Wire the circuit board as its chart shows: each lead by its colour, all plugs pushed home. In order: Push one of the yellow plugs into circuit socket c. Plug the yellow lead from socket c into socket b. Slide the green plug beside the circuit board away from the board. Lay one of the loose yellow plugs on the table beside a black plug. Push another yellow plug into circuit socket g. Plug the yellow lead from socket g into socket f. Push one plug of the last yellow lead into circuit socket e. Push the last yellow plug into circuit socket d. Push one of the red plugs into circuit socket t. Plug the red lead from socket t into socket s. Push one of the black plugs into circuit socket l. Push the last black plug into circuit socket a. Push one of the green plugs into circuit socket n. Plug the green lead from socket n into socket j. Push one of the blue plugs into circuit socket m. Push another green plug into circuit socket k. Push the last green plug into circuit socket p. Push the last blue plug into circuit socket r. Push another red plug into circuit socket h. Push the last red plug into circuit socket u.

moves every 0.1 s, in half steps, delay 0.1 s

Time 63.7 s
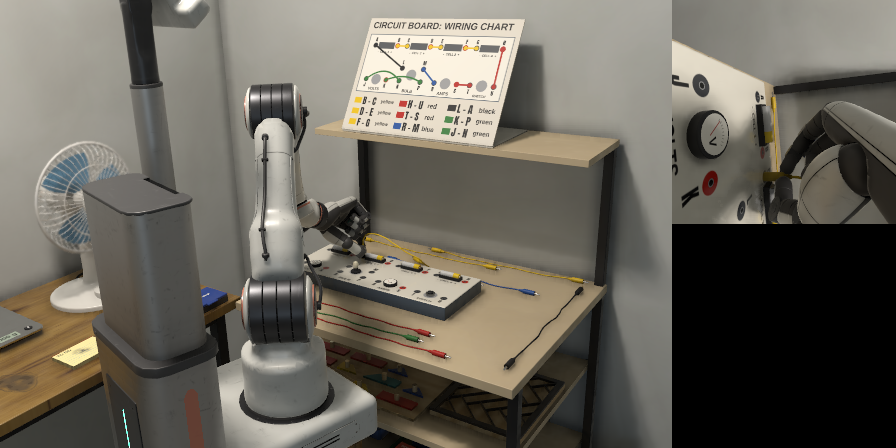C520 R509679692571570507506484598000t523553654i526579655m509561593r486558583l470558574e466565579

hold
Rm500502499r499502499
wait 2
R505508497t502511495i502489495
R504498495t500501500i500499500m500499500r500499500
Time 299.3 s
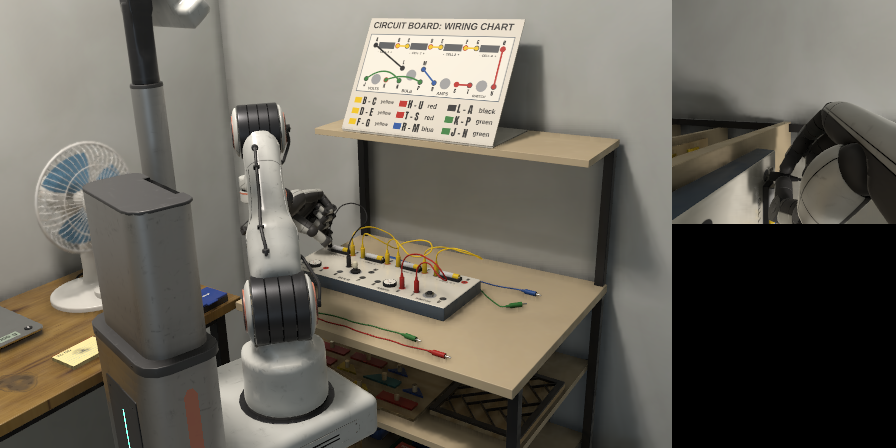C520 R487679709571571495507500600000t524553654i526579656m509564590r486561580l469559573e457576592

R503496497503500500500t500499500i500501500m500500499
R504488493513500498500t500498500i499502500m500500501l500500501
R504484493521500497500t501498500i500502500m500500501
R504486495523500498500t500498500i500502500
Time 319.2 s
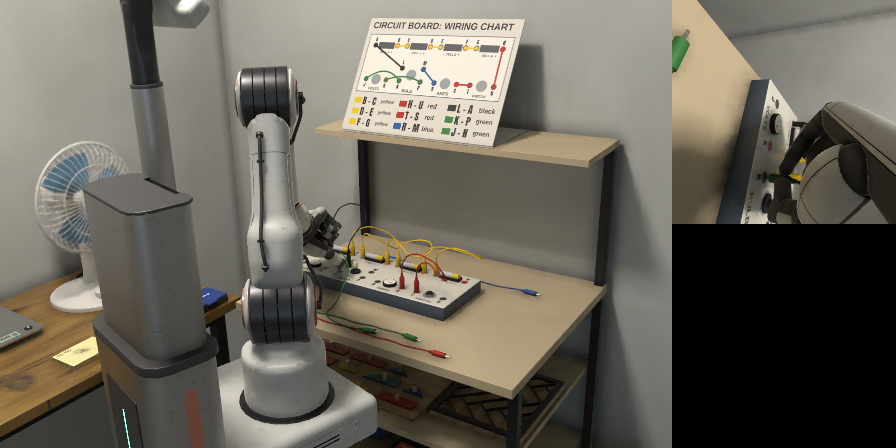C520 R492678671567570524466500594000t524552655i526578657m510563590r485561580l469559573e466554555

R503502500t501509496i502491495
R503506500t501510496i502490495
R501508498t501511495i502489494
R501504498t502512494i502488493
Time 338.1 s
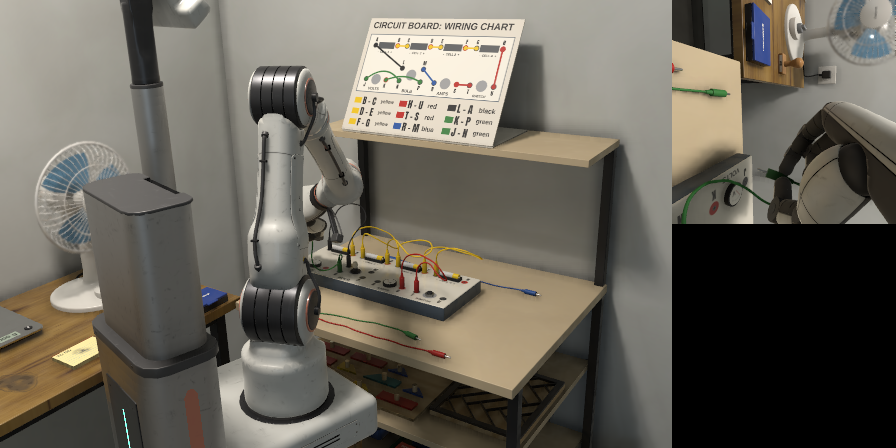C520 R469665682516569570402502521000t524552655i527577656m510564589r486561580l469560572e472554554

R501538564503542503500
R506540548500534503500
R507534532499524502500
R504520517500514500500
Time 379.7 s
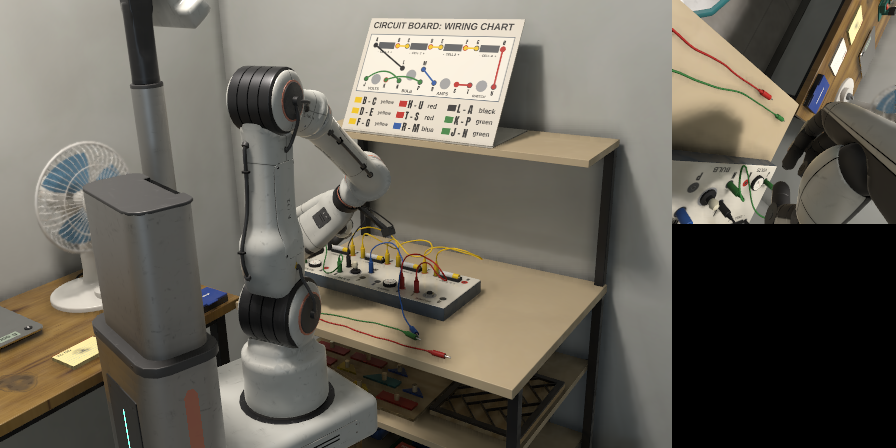C520 R484660652503557582415545472008t524546655i525588657m509562605r486557594l470556584e468551533

R478508486494456476500
R481508489495458478500
R482510487497458476500
R482508487497456476500
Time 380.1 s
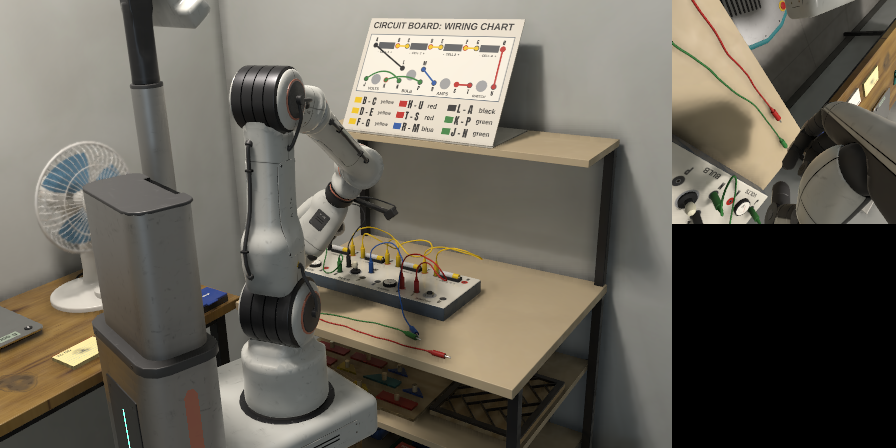C520 R479662649488560579438557447008t524546655i525588657m509562605r486557594l470556584e468551535

R482508490497458476500
R484508491497458476500
R485508490497458476500
R487508491497460476500
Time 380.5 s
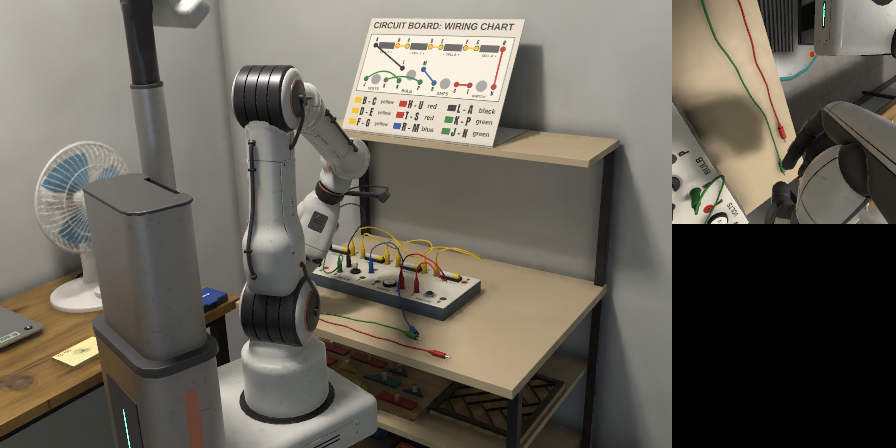C520 R474664646475565571470565430008t524546655i525588657m509562605r486557594l470556584e468551537

R485508493498460477500
R487510494500458476500
R490510494500458476500
R490510494500458476500
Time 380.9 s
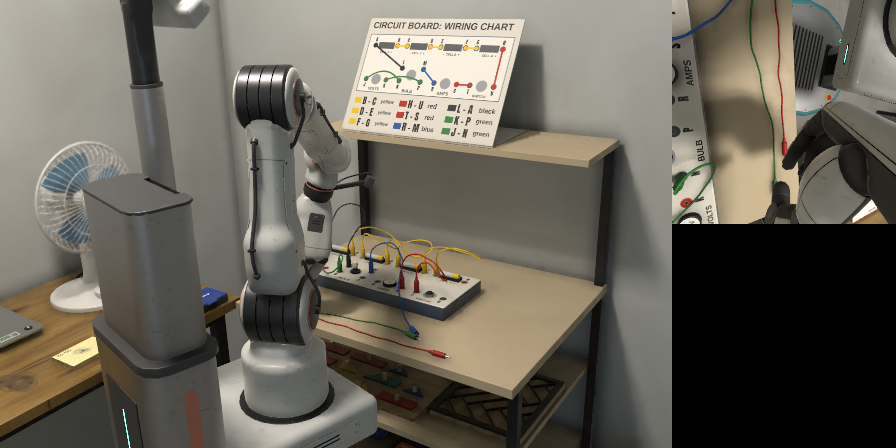C520 R471666645466571561505567425008t524546655i525588657m509562605r486557594l470556584e468551539

R488510495498458477500
R490510497498458477500
R491510498501458477500
R491508498501458477500
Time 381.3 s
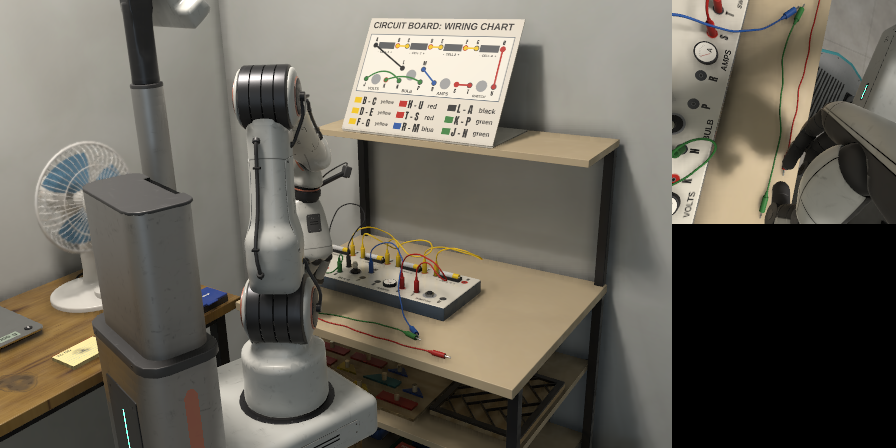C520 R468669643461578549540562433008t524546655i525588657m509562605r486557594l470556584e467551540

R491508498501458477500
R491510498501458480500
R493510499501458480500
R492508501503458479500
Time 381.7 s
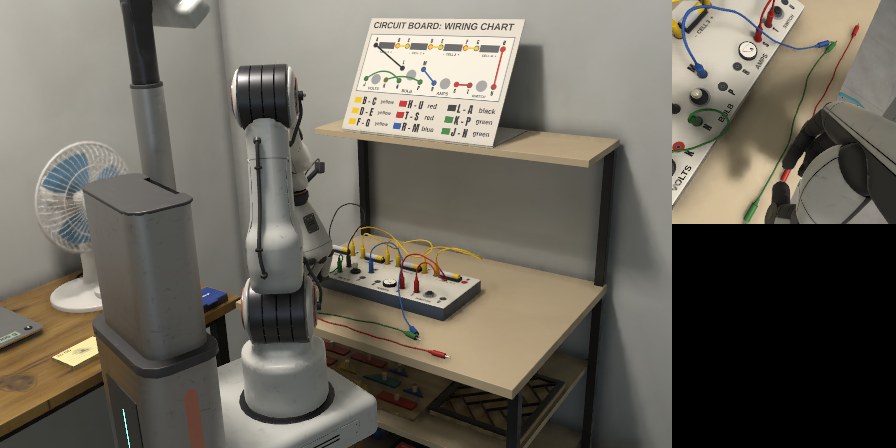C520 R466672643460584536569553451008t524546655i525588657m509562605r486557594l470556584e466551541

R490510502503458479500
R490510502501458480500
R492510501501458480500
R492510503501456480500
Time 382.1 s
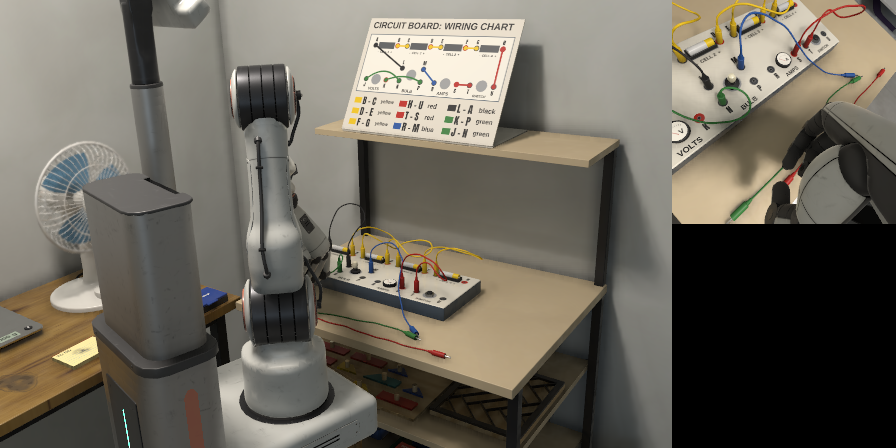C520 R464675643464590524589541478008t524546655i525588657m509562605r486557594l470556584e465551541

R492510503500458482500
R492510503500456482500
R490510502501456480500
R490510502503456481500
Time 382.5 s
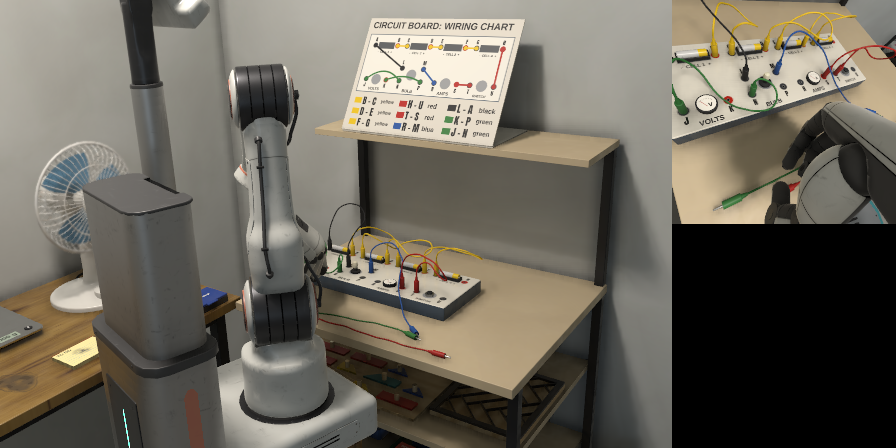C520 R463677643472595513596527510008t524546655i525588657m509562605r486557594l470556584e464552542

R490512505502458483500
R492510506500458482500
R490512505500456482500
R489510506500456484500
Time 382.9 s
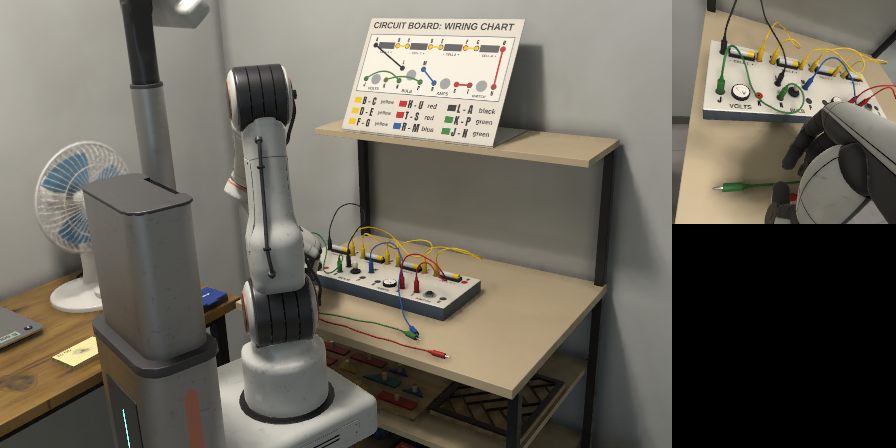C520 R461680644483598505590514541008t524546655i525588657m509562605r486557594l470556584e464552542

R489510506499456483500
R491510508500456482500
R491510508502456483500
R491510508500458484500
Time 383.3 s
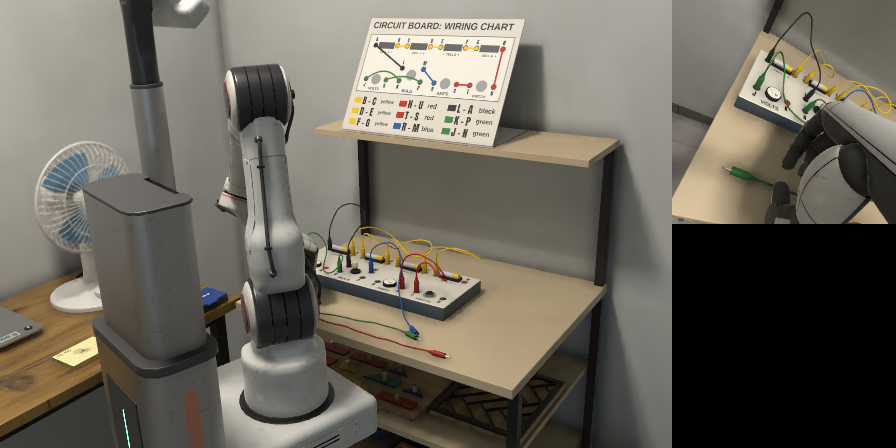C520 R459683646496600500572503570008t524546655i525588657m509562605r486557594l470556584e463552543

R495506503499474492500
hold
hold
hold
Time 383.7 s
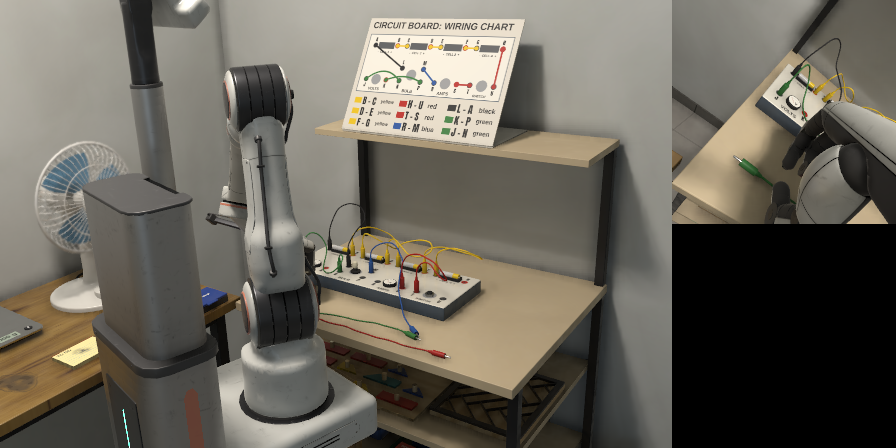C520 R458684647502600499560500580008t524546655i525588657m509562605r486557594l470556584e463552543

hold
hold
R503498500
hold
R503500500
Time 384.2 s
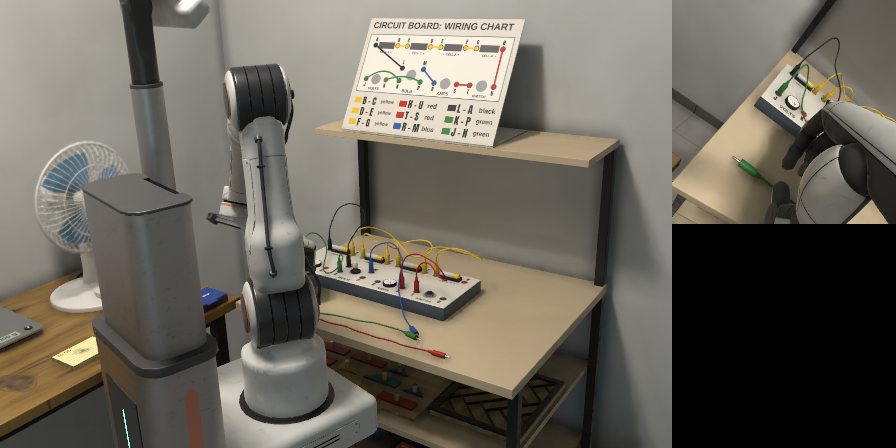C520 R459684647501600499560500580008t524546655i525588657m509562605r486557594l470556584e463552543

hold
hold
hold
R492502506508502507500
R483508514514504515500
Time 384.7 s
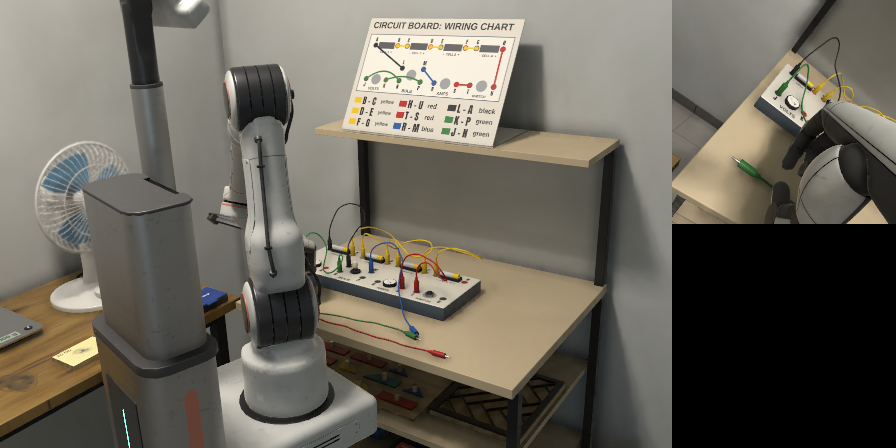C520 R458684648500600501561499580008t525546655i525588657m509562605r486557594l470556584e463552543

R483514517516506519500
R485518514517506520500
R488522511517506520500
R491524508516506519500
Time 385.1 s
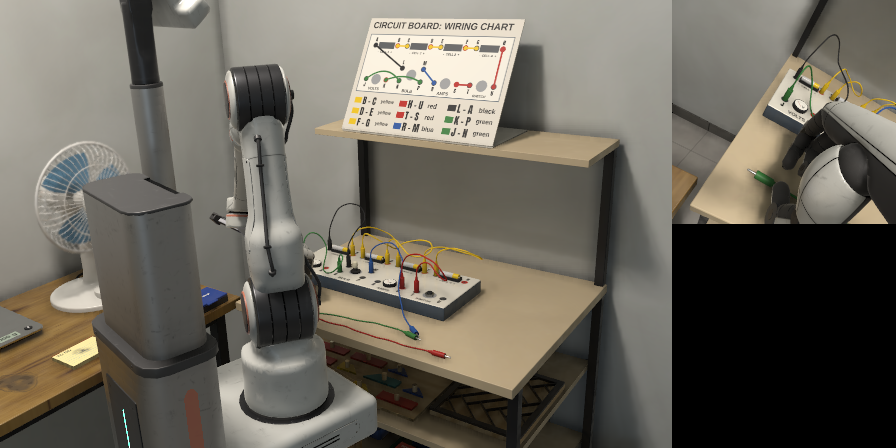C520 R453689652484598514564499577008t525546655i525588657m509562605r486557594l470556584e463552546

R493522505510504513500
R497524500
R500518500
R501512498
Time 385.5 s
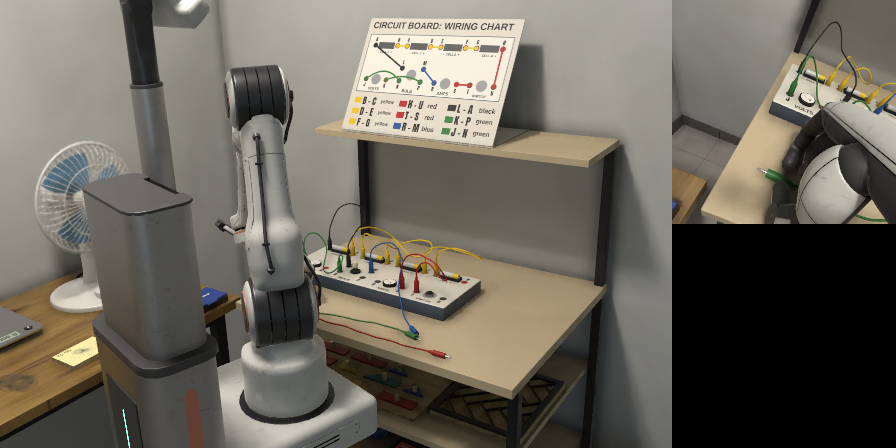C520 R452694653480597517565500576008t525546655i525588657m509562605r486557594l470556584e462553550

hold
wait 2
Rt499502501i500498501
Rt499504500i500496500
Ri501495500
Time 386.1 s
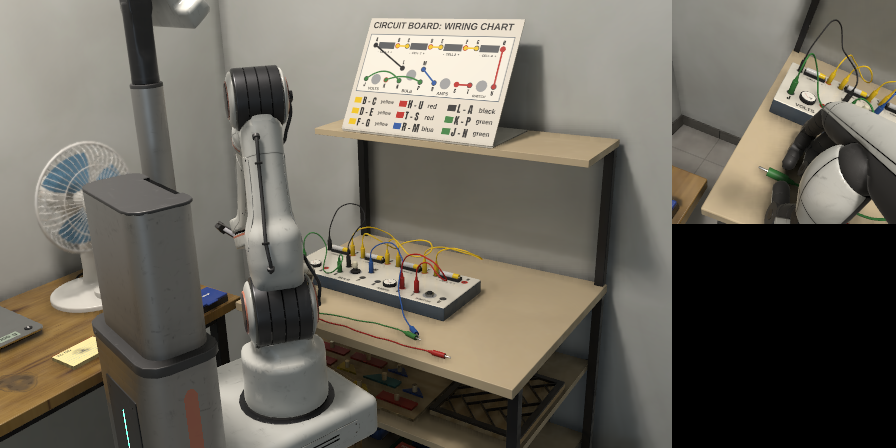C520 R452694653480597517565500576006t525547654i525587656m509562605r486557594l470556584e462553550

Rt500503500i501495500
Rt500502501i500496501
Rt500502501i500496501
Rt500503501i500496501
